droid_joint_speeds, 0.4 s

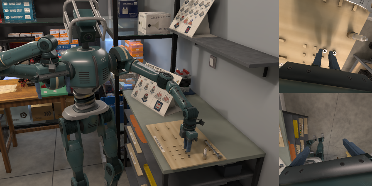R joints 135 63 -102 109 -61 111 -131, 359 -298 418, 0 0 -100, 0 -100 0, 110. L joints 73 29 -86 46 83 -76 89, 606 286 44, 1 -1 -100, 95 -32 1, 21. Torso joints 486. Base. Camera 1364 -576 842, -75 54 -40, 58 81 1

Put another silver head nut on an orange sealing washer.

[0.00, 0.00, 0.00, 0.00, 0.00, 0.00, 0.00, 0.00, -0.06, -0.03, 0.00, -0.04, -0.02, 0.06, -0.01, 0.81, 0.000, 0.000, 0.000, 0.000]
